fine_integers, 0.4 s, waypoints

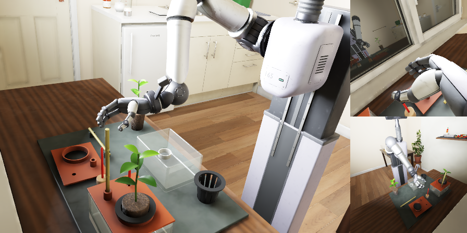R 605 -106 180, 81 45 -36, 48 -88 0, 52, tips 13 7 105, 18 71 106, 3 72 105, -10 72 102. Base. Camera 868 492 551, -54 -70 -46, -82 57 10
60484,-10589,17984,-23076,-5916,-15732,5200,1261,719,10478,1761,7150,10558,343,7207,10534,-1040,7242,10227,0,0,0

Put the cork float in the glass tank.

61647,-10667,13184,-23550,-4805,-16391,5231,1269,635,10472,1759,7170,10558,339,7161,10530,-1044,7223,10226,44,-43,-4
